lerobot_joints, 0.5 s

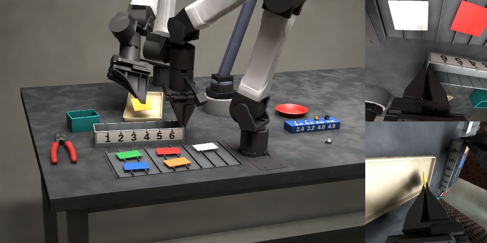R joints 46 -13 150 -1 73 52, 220 -18 46, 27 68 -68, -12 72 68, 1. L joints 52 -15 139 52 86 -48, 185 172 26, -1 -11 -99, 98 -18 1, 1. Camera 698 1415 513, -36 -87 -33, -93 37 3
{"right_j1.pos": 45.8, "right_j2.pos": -13.0, "right_j3.pos": 149.5, "right_j4.pos": -1.4, "right_j5.pos": 73.4, "right_j6.pos": 52.1, "right_grip.pos": 1, "left_j1.pos": 52.1, "left_j2.pos": -15.1, "left_j3.pos": 138.9, "left_j4.pos": 51.9, "left_j5.pos": 85.6, "left_j6.pos": -48.2, "left_grip.pos": 2}

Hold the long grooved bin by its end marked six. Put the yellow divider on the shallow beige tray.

{"right_j1.pos": 45.2, "right_j2.pos": -14.1, "right_j3.pos": 152.8, "right_j4.pos": -4.6, "right_j5.pos": 72.7, "right_j6.pos": 53.6, "right_grip.pos": 0, "left_j1.pos": 52.1, "left_j2.pos": -15.1, "left_j3.pos": 138.9, "left_j4.pos": 51.9, "left_j5.pos": 85.6, "left_j6.pos": -48.2, "left_grip.pos": 0}
